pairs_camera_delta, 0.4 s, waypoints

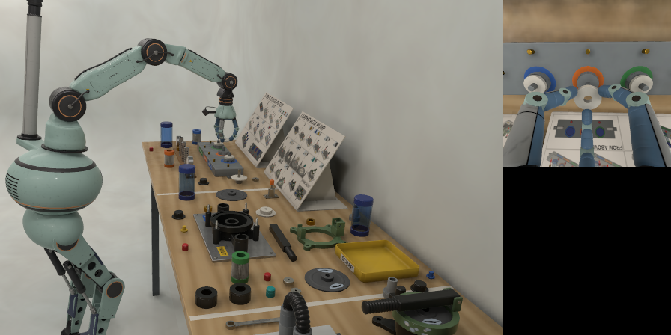R -121 -131 2167, -6 96 29, 25 -27 93, 38, tips 0 -25 146, 24 14 146, -25 14 146. Base. Camera 641, 5 -95 -30

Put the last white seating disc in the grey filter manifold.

position x=+0 y=+15 z=+6 rotation rx=+0.3 ry=-0.1 rz=-0.4 grip=-15 thumb thumb_x=+0 thumb_y=+6 thumb_z=-2 index index_x=-7 index_y=-4 index_z=-2 middle middle_x=+6 middle_y=-3 middle_z=-2 | base forward=+0 left=+0 turn_left=+0.0
